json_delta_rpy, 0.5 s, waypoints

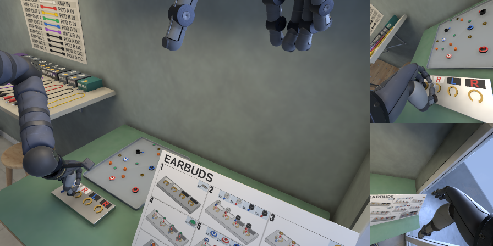R 480 -100 582, 0 0 -100, 100 0 0, 96, tips 15 -12 123, 21 106 124, 4 106 125, -13 107 122, -28 104 102. L 261 331 44, 0 0 -100, -30 -95 0, 4, tips 17 -33 106, 18 -61 108, 6 -43 69, -10 -41 61, -21 -40 55. Base. Camera 350 -301 618, 34 80 -49, 93 -37 6

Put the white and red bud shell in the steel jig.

{"right": {"position": {"x": 0.2, "y": 0.5, "z": 0.0}}, "left": {"position": {"x": -0.7, "y": -0.8, "z": -7.3}, "rotation": {"roll": -0.1, "pitch": 0.1, "yaw": 0.0}, "grip": 0.03, "thumb": {"thumb_x": 0.0, "thumb_y": -0.4, "thumb_z": -0.8}, "index": {"index_x": 0.2, "index_y": 2.1, "index_z": -0.8}, "middle": {"middle_x": 0.0, "middle_y": 0.0, "middle_z": 0.4}, "ring": {"ring_x": -0.1, "ring_y": -0.2, "ring_z": 0.0}, "little": {"little_x": 0.2, "little_y": 0.6, "little_z": 0.4}}, "base": {"forward": 0.2, "left": 0.0, "turn_left": 0.0}}
